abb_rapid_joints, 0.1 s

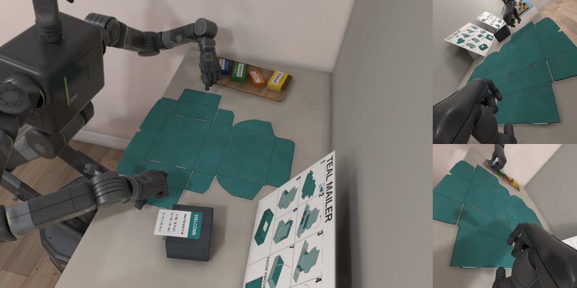R joints 64 70 -60 116 103 -51 -35, 434 -197 833, 6 16 -98, 34 92 18, 29, tips 16 16 107, 16 77 108, 6 44 75, -10 40 66, -22 39 59. L joints 9 53 20 113 95 -87 -44, 394 339 834, 8 -16 -98, -47 87 -17, 29, tips 16 -16 107, 16 -78 107, 6 -44 74, -10 -40 66, -21 -39 60. Torso joints 190. Base. Camera 775 -734 1674, -20 67 -71, 94 33 4
T_ROB_R: MoveAbsJ [64.5,69.7,-60.0,116.4,103.4,-51.5,-34.8], vmax, fine, tool0;
T_ROB_R: g_MoveTo 29.5;
T_ROB_R: Set_thumb [16.4,16.0,107.1];
T_ROB_R: Set_index [16.2,77.2,107.8];
T_ROB_R: Set_middle [6.0,43.7,74.6];
T_ROB_R: Set_ring [-10.0,40.4,66.1];
T_ROB_R: Set_little [-21.5,39.4,59.4];
T_ROB_L: MoveAbsJ [8.9,53.2,19.7,113.2,95.4,-87.1,-44.2], vmax, fine, tool0;
T_ROB_L: g_MoveTo 29.5;
T_ROB_L: Set_thumb [16.1,-16.4,106.9];
T_ROB_L: Set_index [16.0,-78.1,107.4];
T_ROB_L: Set_middle [6.1,-43.6,74.2];
T_ROB_L: Set_ring [-9.7,-40.1,66.1];
T_ROB_L: Set_little [-21.5,-39.4,59.9];
Set_torso [189.5];
Set_base [0.0,0.0,0.0];

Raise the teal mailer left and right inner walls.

T_ROB_R: MoveAbsJ [64.3,69.5,-60.1,116.3,103.2,-51.2,-34.8], vmax, fine, tool0;
T_ROB_R: g_MoveTo 29.7;
T_ROB_R: Set_thumb [16.3,15.8,107.1];
T_ROB_R: Set_index [16.2,77.4,107.8];
T_ROB_R: Set_middle [6.0,43.7,74.7];
T_ROB_R: Set_ring [-10.0,40.5,65.7];
T_ROB_R: Set_little [-21.1,38.8,58.8];
T_ROB_L: MoveAbsJ [8.8,53.0,19.5,113.1,95.2,-86.9,-44.5], vmax, fine, tool0;
T_ROB_L: g_MoveTo 29.6;
T_ROB_L: Set_thumb [16.0,-16.3,106.8];
T_ROB_L: Set_index [15.8,-78.2,107.0];
T_ROB_L: Set_middle [6.1,-43.6,74.3];
T_ROB_L: Set_ring [-9.7,-40.1,65.4];
T_ROB_L: Set_little [-21.1,-39.6,60.0];
Set_base [-0.1,-0.2,0.0];
